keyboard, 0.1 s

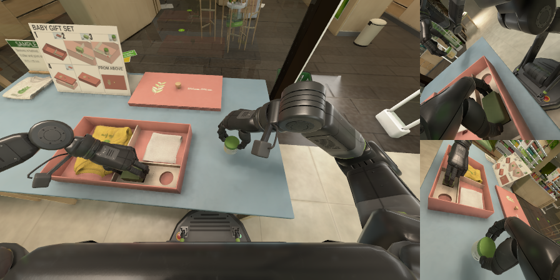R 70 374 236, 0 100 1, -79 -1 61, 40, tips 15 19 124, 24 73 125, 6 74 126, -10 43 56, -22 41 51. L -267 468 166, 0 100 -1, -100 0 8, 65, tips 15 -5 124, 24 -85 126, 6 -86 126, -10 -43 56, -22 -42 51. Base. Head 0 52. Camera 515, 0 84 54, 100 0 0

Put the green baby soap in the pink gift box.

R> x14 L> f1 q1 x15
